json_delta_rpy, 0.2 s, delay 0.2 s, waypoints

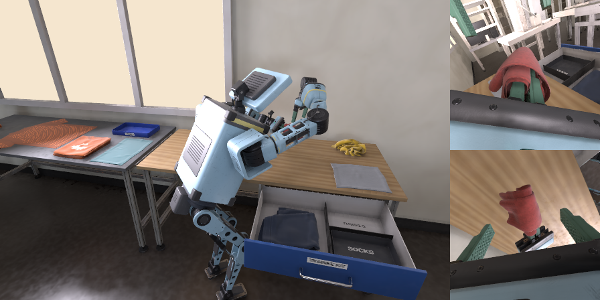R 512 -5 521, -7 16 -98, -93 -37 0, 110. L 491 37 439, 35 -93 -5, -81 -28 -51, 4. Base. Camera -472 -1144 1031, 36 82 -44, 91 -42 -3

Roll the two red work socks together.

{"right": {"position": {"x": -0.4, "y": 2.3, "z": -10.8}, "rotation": {"roll": 0.6, "pitch": 0.3, "yaw": -0.1}}, "left": {"position": {"x": -0.2, "y": 0.3, "z": 0.2}, "rotation": {"roll": -0.3, "pitch": 0.1, "yaw": 0.1}, "grip": 0.00}, "base": {"forward": 0.0, "left": 0.1, "turn_left": 0.0}}
